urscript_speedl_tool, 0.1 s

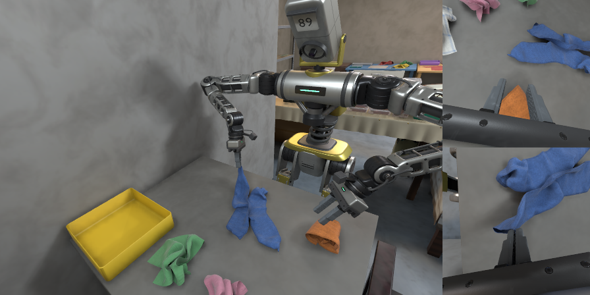R 35 523 838, 1 97 -26, -35 -24 -91, 2. L 263 509 492, -64 77 4, 6 -1 100, 36. Base. Camera 637, -4 45 89, 100 8 0

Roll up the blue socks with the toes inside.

speedl(in_tool([0.031, -0.107, 0.080, 0.24, -0.09, 0.30]), a=5) # right
rq_move(247) # right
speedl(in_tool([0.000, 0.000, 0.000, 0.00, 0.00, 0.00]), a=5) # left
rq_move(171) # left
set_base([0.000, 0.000, 0.00])
